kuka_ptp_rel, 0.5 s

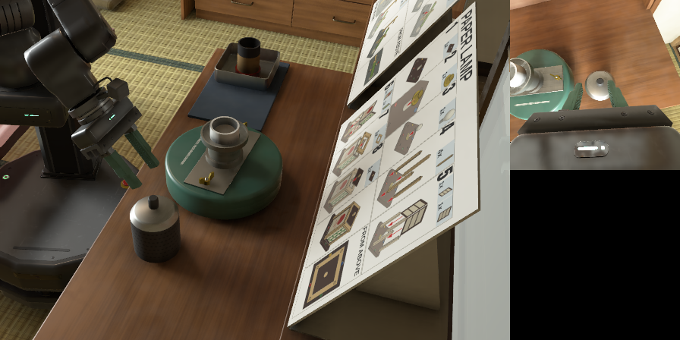R joints -38 38 73 30 38 131, 571 409 168, 24 57 -78, 92 -38 0, 46. Torso joints 364. Camera 1293 582 849, -74 2 -68, -2 100 5

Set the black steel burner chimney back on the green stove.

PTP_REL {A1 1.08, A2 -0.21, A3 3.08, A4 7.10, A5 -6.84, A6 -4.51}
